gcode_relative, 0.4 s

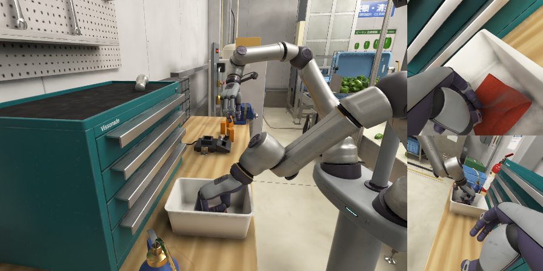R 504 -200 215, -11 19 -97, 60 79 9, 45, tips 16 21 137, 25 82 138, 5 82 138, -11 30 88. L 659 174 23, 8 12 -99, -99 15 -6, 0, tips 18 -46 134, 23 -61 137, 6 -61 135, -11 -28 70. Camera 747 703 464, -12 -94 -33, -99 12 -1

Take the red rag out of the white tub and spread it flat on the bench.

T1 G91 G1 X0.0 Y0.0 Z0.0 A0.0 B0.0 C0.0 S44.7
T2 G91 G1 X0.2 Y0.1 Z34.6 A0.0 B0.0 C0.0 S0.1
T2 M100 (thumb) -0.8 -1.1 0.2
T2 M100 (index) 0.0 1.2 -0.8
T2 M100 (middle) 0.0 0.9 -0.8
